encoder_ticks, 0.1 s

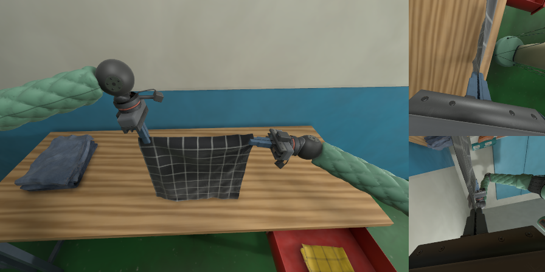R joints 27 63 -41 123 164 -44 85, 582 -164 1208, -3 98 17, -100 -3 0, 2. L joints 80 58 -72 132 94 -92 -15, 573 189 1227, 0 -16 -99, -100 -2 0, 2. Torso joints 836. Base. Head 0 40. Camera 147 -1 1604, 76 0 -65, 0 -100 0
2353,2764,1582,3446,3914,1543,3015,2,2958,2706,1231,3547,3123,1002,1876,2,836,0,0,2048,2047,2505

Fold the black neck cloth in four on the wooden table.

2353,2764,1582,3446,3914,1544,3015,0,2958,2706,1231,3547,3123,1003,1876,0,836,0,0,2048,2047,2505
